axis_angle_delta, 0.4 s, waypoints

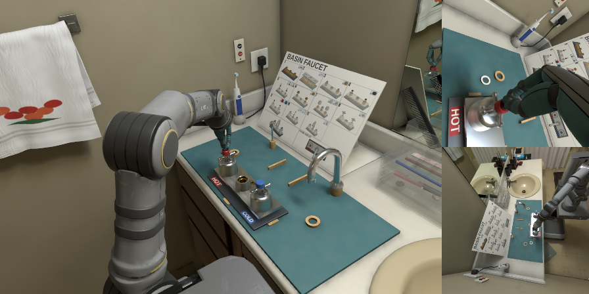R 403 -347 133, 1 0 -100, 70 -71 0, 0, tips 13 36 104, 20 41 105, 5 42 105. Base. Camera -302 -14 630, 77 -35 -54, -47 -87 -11

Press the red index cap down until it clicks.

position: 0.0 0.0 -1.2; rotation: -0.03 1.00 -0.09 0.2; gripper: 0.1; thumb: 0.1 1.2 -0.6; index: -0.2 -0.7 -0.3; middle: -0.1 -0.7 -0.3
base: 0.0 0.0 0.0
